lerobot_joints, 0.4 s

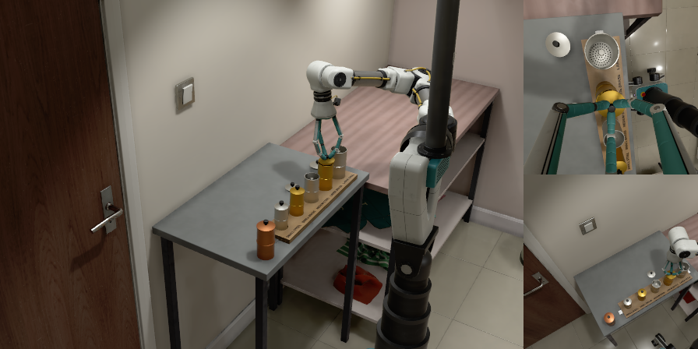R joints 89 69 -71 129 106 -105 -78, 423 -294 142, -14 4 -99, -75 65 13, 8, tips 0 -8 198, 9 6 199, -10 7 199. Torso joints 324. Base. Camera -366 1523 1223, 43 -75 -51, -87 -50 0
{"j1.pos": 89.0, "j2.pos": 69.3, "j3.pos": -71.3, "j4.pos": 128.6, "j5.pos": 106.1, "j6.pos": -104.8, "j7.pos": -77.7, "grip.pos": 4, "thumb_x.pos": 0.0, "thumb_y.pos": -8.2, "thumb_z.pos": 197.9, "index_x.pos": 8.7, "index_y.pos": 5.9, "index_z.pos": 199.0, "middle_x.pos": -10.0, "middle_y.pos": 6.7, "middle_z.pos": 198.9, "t1.pos": 324.5, "forward.pos": 0.0, "left.pos": 0.0, "turn_left.pos": 0.0}

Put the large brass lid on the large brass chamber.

{"j1.pos": 88.3, "j2.pos": 69.5, "j3.pos": -71.5, "j4.pos": 129.1, "j5.pos": 104.5, "j6.pos": -103.8, "j7.pos": -77.9, "grip.pos": 18, "thumb_x.pos": 0.0, "thumb_y.pos": 14.2, "thumb_z.pos": 188.4, "index_x.pos": -23.7, "index_y.pos": -12.2, "index_z.pos": 181.5, "middle_x.pos": 22.5, "middle_y.pos": -13.3, "middle_z.pos": 181.4, "t1.pos": 324.5, "forward.pos": 0.0, "left.pos": 0.0, "turn_left.pos": 0.0}
